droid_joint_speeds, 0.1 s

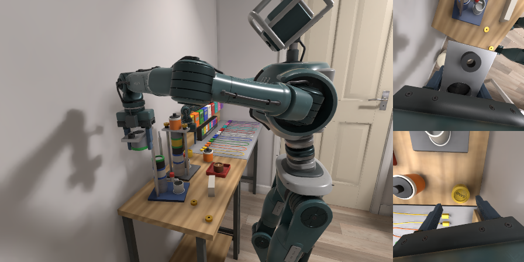R joints 83 52 -113 62 -80 63 -84, 522 -445 102, 0 0 -100, 100 4 0, 78. L joints 109 35 -107 81 107 -87 -44, 532 200 338, -1 0 -100, -100 -4 1, 58. Torso joints 483. Base. Camera 209 846 608, 18 -93 -31, -98 -18 -5

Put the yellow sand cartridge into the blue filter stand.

[-0.11, -0.09, 0.03, -0.19, 0.05, -0.04, -0.10, 0.29, -0.01, -0.01, 0.00, -0.02, 0.00, 0.00, -0.01, 0.64, 0.000, 0.000, 0.000, 0.00]
